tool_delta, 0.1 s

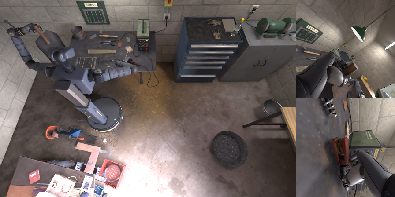R -231 1449 1152, 69 72 7, 2 -12 99, 23, tips 16 26 125, 21 65 126, 5 64 125, -12 58 121, -27 60 109. L -967 861 1051, 92 0 -40, -40 0 -92, 21, tips 15 -28 124, 20 -65 125, 4 -65 125, -13 -64 122, -28 -60 109. Base. Camera 2280, -1 91 41, 100 1 0

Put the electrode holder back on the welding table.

R506498505500501499485t499523493i499487496m500492497r500500500l500500500 L501501500500500500485t504464485i500521492m501509496r501507498l500500500 B500500500
